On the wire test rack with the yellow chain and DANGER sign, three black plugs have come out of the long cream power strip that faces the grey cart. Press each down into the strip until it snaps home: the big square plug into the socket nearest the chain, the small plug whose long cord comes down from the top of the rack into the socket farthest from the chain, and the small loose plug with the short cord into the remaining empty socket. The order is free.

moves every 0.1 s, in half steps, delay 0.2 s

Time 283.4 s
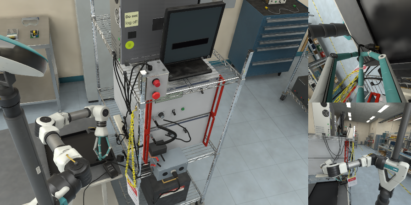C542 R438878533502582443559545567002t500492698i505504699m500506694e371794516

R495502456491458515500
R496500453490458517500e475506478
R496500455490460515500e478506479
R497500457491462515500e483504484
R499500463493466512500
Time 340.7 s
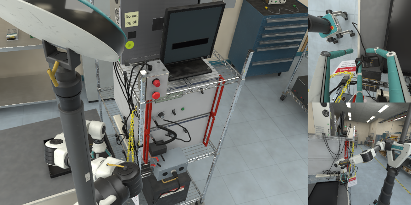C542 R439879517503598480512520597049t500469700i527515700m473515699e404768457

R500498496
R500500482
R501504462
R502506448
R499506443
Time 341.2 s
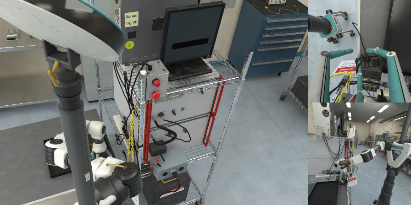C542 R439879516503598480512520597049t500469700i527515700m474515699e404768457

R500506449e486496476
R499504456e489488486
R500502469
hold
Rm502498500
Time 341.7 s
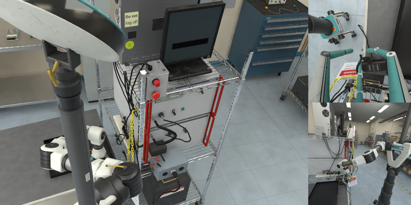C542 R439880507502598480512520597049t500469700i527515700m473516700e401767451

hold
hold
Rm503497499
R499498498
R499510498
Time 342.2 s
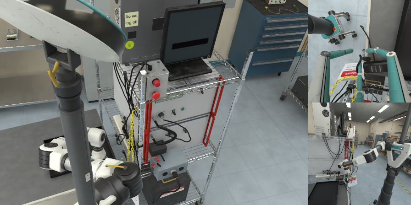C542 R439881505503598479512520597050t500469700i527515700m472516700e400766450

R498526501m503497499
R498538501
R498544501
R499542498
R499536498
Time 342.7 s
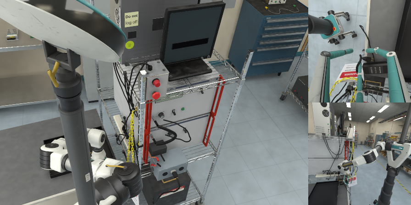C542 R439884506503598479512520597049t500469700i527515700m474515699e401768451

R501524497
hold
hold
Rm501499500
Rm500499500
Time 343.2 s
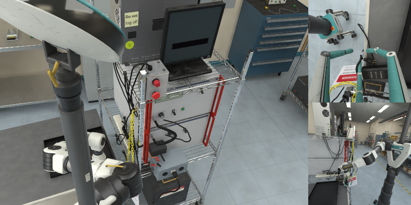C542 R439891506503598479512520597048t500469700i527515700m475514699e403772452

hold
hold
R503496492
R505496487
R505496482m499500500
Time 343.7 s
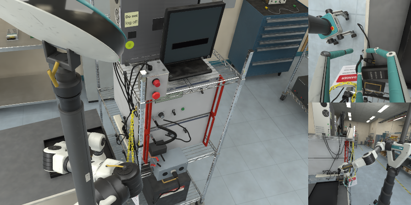C542 R439891506503598480512520597048t500469700i527515700m474514699e403772452

R507498481
R507500481
R506502486m501500500
R503504492
R499506498
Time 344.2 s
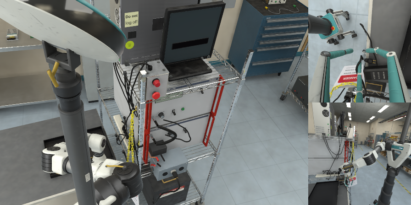C542 R440891503503598480512520597049t500469700i527515700m473515700e402772451

R496504506e509502514
R493502512e510502515
R491498518e510498522
R490496520m501498500e511504517
R489494523e511502519
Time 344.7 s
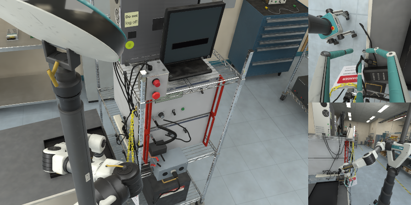C542 R439892504503598479512520597049t500469700i527515700m473516700e403773451

R489494523
R490496520
R493496517m501500499
hold
Rm501501500
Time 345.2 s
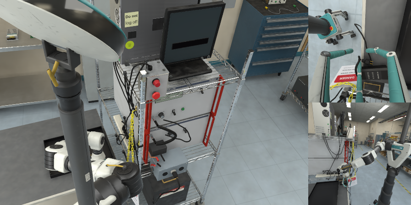C542 R437892509503598479512520597048t500469700i527515700m474514700e404773454

Rm499501501
hold
hold
R496494511
R492492524
R489490532
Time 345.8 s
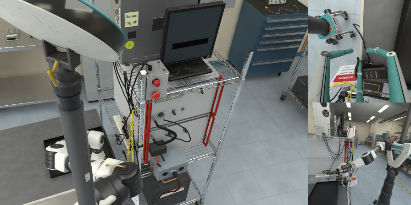C542 R437892510503598480512520597049t500469700i527515700m474515700e405773455

R489492532
R493492521
hold
hold
hold
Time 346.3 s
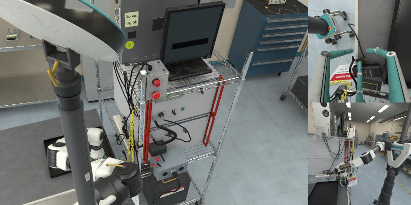C542 R435891516503598479513520597049t500469700i527515700m474515700e407773458

hold
R500474509
R501450521t500503500i498499500m502499500
R509434538504500500500t500506499i492495498m508495498
R517434549509500500500t500502500i498499500m503499500e506468526
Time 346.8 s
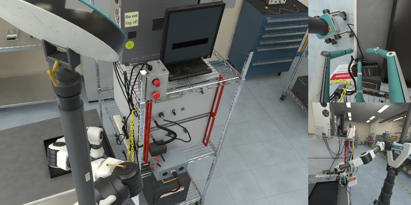C542 R435889517503598480512520597049t500469700i527515700m474515700e407773458

R523446553512500501500t500504499i495497499m505497499e509472529
R527460551514500502500t500513497i485491496m515491496
R528472544514500502500t500500501i499500500m501500500
R524480535512500501500t500508498i490495497m509495497
R516486523t500495502i508504503m492505503
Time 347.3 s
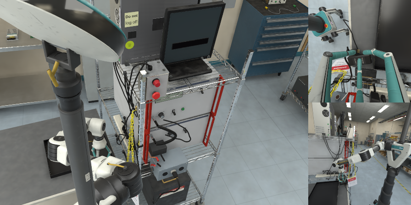C542 R438879527502599485512514598019t500482697i513507697m487507697e407767462

Ri506503502
Rm492504502
hold
hold
hold
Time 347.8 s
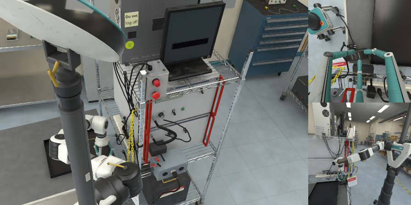C542 R441877531502599489512510599035t500476700i520512699m479512699e408766463

Re504516498
Re505542487
Re508570474
Re511586468
Re517594467
R496498497501500502500e525596468
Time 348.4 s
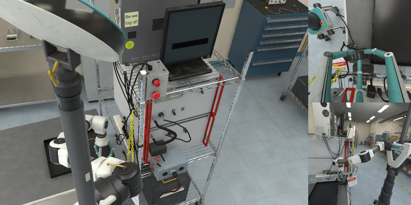C542 R441877531502599489513510599035t500476700i520512699m479512699e408771461

Re532594469
R496496497e538592473
Re544590476
Re550590480
R498498496e556588482
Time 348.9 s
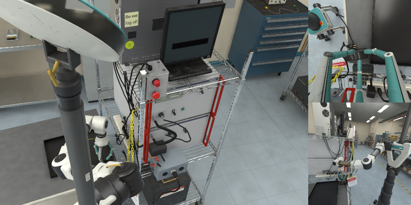C542 R441877531502599490513510599035t500476700i520512699m479512699e412789454

R498498496501498502500e562584486
Re568580489
R497498495e574576493
Re579572497
Re584568499
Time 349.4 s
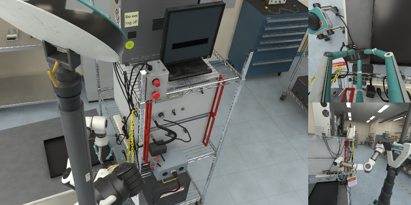C542 R441877532502599490513510599035t500476700i520512699m479512699e422805450

Re587562505
R499498494e584552508
Re562536510
hold
R498498496
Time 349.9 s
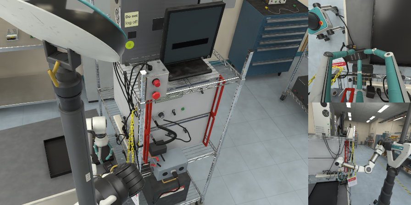C542 R441877531502600490513509599035t500476700i520512699m479512699e437819448

hold
hold
hold
R498494492503488501500m501500500
R498494487508476503500t500501500i499500500
R498492481515464504500
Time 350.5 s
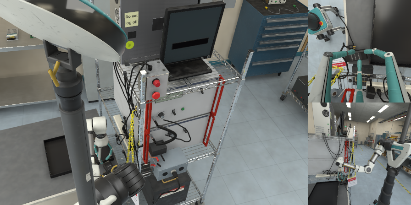C542 R441877531501600490513510599035t500476700i520512699m479512699e442821448

R498494477518458505500
R497494475520454506500t500501500m501499500
R498494477520454504500i499499500
R499494476521454503500t500505499i495497499m505497499
R499494476521452503500t500501500i499499500m501499500
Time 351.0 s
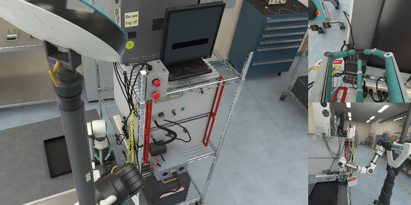C542 R440877529500600499491501600033t500477700i520512699m480511699e444826441

R499494476521452503500
R499496476521452503500t500499500i501500500m499501500
R500496478521452503500
R502496477521454501500
R503496479522454500500t500505499i494497499m506497499
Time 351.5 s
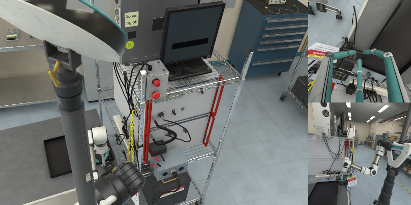C542 R440876526496599512461487591029t500479700i518510699m482510699e450832430

R503498479522454500500t500502500i499500500m501499500
R503498479521454499500t500504499i495497499m505497499
R503498479523452498500t500499501i502501501m499501501
R503498479522454496500
R504500480524454495500i501501501m499500501
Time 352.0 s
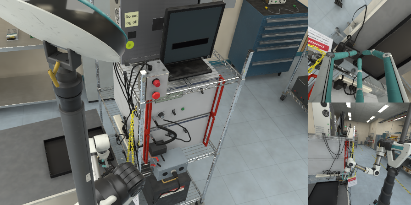C542 R440876523490596524435475572021t500483699i514508699m485508698e460837421

R503500479523454493500i500500501m499500500
R504500480523454493500t500501500i499499500m501499500
R504500480524454490500
R504500480524456490500i499499500m501500500
R506502480526456490500t500501500i499500500
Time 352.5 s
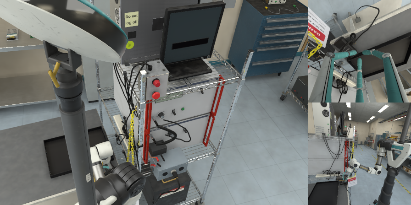C542 R441876521485592535416469544023t500482700i515509700m485509699e472840412

R504500480526456490500i498499500m501500500
R505502478526456490500t500501500i499500500
R504502480525458488500m500499500
R506502480527458487500t500501500m501499500
R504502480526460485500t500501500e576490470
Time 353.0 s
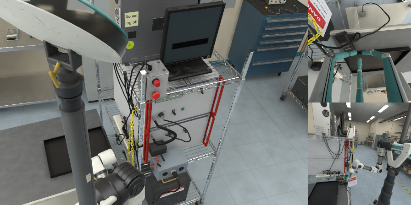C542 R441876518480587545405471512019t500483700i513508700m486508699e487841405

R506502480528460484500e576488470
R506502480528460484500e577484472
R507504479530460483500e580482472
R507504479530460483500e581478474
R508504480529462482500
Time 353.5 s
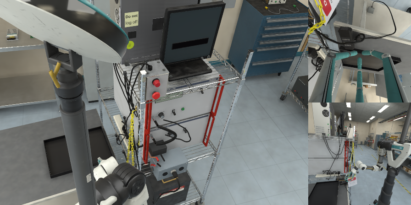C542 R442877516475581554403482481018t500485700i513508700m487507699e502839399

R508504480531462481500
R508504480531464481500
R507506479532464480500
R509506478532464480500
R509508478532466480500
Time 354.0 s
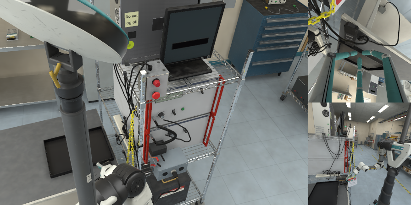C542 R443877513470573561411500455018t500485700i513508700m487507699e516835394

R509510478534466479500
R512510479534468479500
R512512479533468477500
R512512479533470477500
R510514480535470476500
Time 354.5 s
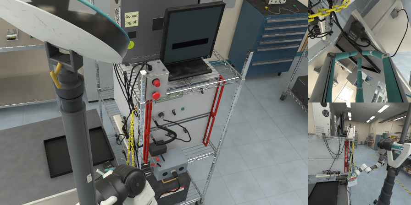C542 R445878510464563569425524439018t500485700i513508700m487507699e527829389

R511516481534470475500
R511516481536472474500
R510518484536472474500
R511522486536472474500
R512526488535474472500
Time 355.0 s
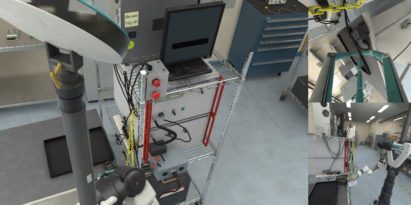C542 R447881507460554574444550434018t500485700i513508700m487507699e531825383

R513532489533476473500
R514538491532478474500
R513540494527480478500
R511540495524482480500
R509536496519486484500
